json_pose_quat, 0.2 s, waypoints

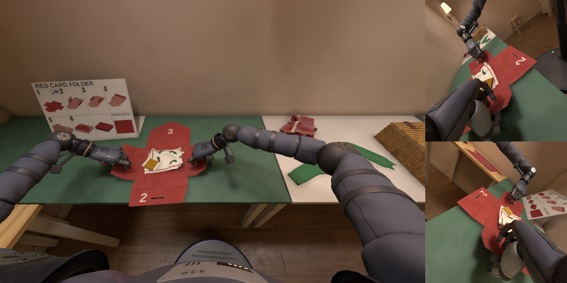R 468 81 30, -2 12 -99, -12 98 12, 14, tips 17 27 106, 18 67 107, 6 44 74, -10 40 66, -21 39 60. L 425 420 30, 2 -12 -99, -13 98 -12, 14, tips 17 -27 106, 18 -67 108, 6 -44 74, -10 -40 66, -21 -39 59. Base. Camera 128 5 580, 66 4 -75, 6 -100 0
{"right": {"position": [0.468, 0.081, 0.030], "rotation": [0.005, 0.063, -0.996, -0.061], "gripper": 0.014, "thumb": [0.017, 0.027, 0.106], "index": [0.018, 0.067, 0.107], "middle": [0.006, 0.044, 0.074], "ring": [-0.010, 0.040, 0.066], "little": [-0.021, 0.039, 0.060]}, "left": {"position": [0.425, 0.420, 0.030], "rotation": [0.004, -0.065, 0.996, -0.060], "gripper": 0.014, "thumb": [0.017, -0.027, 0.106], "index": [0.018, -0.067, 0.108], "middle": [0.006, -0.044, 0.074], "ring": [-0.010, -0.040, 0.066], "little": [-0.021, -0.039, 0.059]}, "base": [0.000, 0.000, 0.000]}

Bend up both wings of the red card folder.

{"right": {"position": [0.454, 0.074, 0.030], "rotation": [0.006, 0.073, -0.996, -0.060], "ring": [-0.010, 0.040, 0.067]}, "left": {"position": [0.404, 0.411, 0.030], "rotation": [0.005, -0.075, 0.995, -0.060], "gripper": 0.013, "middle": [0.006, -0.044, 0.075], "ring": [-0.010, -0.040, 0.067]}}
